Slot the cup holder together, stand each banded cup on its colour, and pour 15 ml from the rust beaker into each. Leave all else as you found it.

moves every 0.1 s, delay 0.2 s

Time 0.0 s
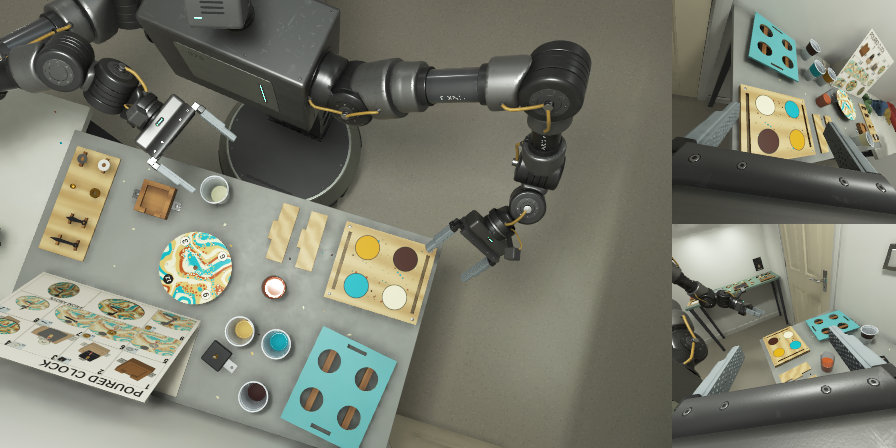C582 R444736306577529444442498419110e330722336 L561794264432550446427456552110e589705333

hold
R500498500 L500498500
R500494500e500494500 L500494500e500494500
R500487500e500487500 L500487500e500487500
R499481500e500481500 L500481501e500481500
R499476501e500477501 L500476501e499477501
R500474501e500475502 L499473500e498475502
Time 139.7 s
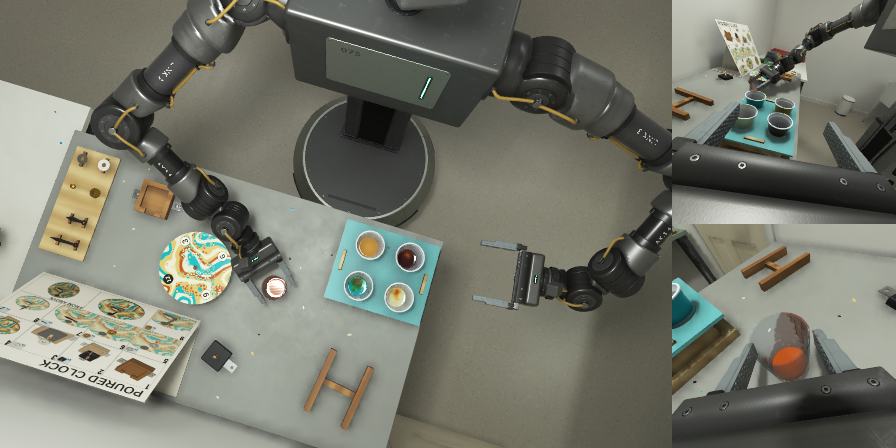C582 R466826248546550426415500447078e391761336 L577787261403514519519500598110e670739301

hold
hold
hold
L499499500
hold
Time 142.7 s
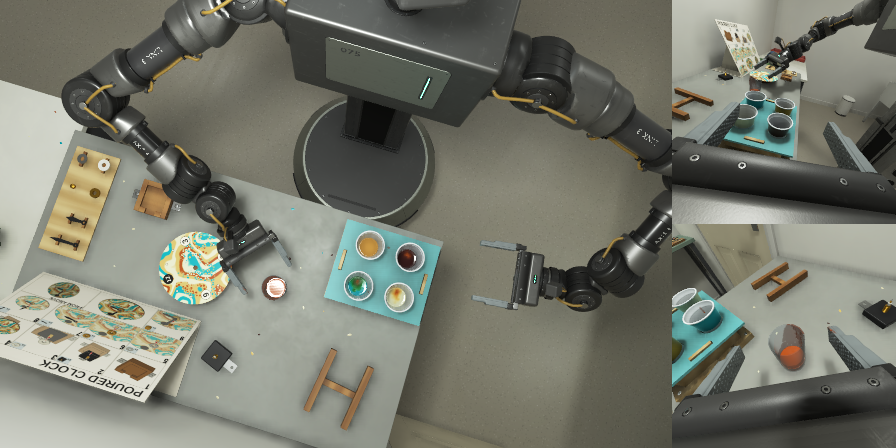C582 R460809256546550426415500447110e382751344 L577787261403514519519500598110e670739301

done
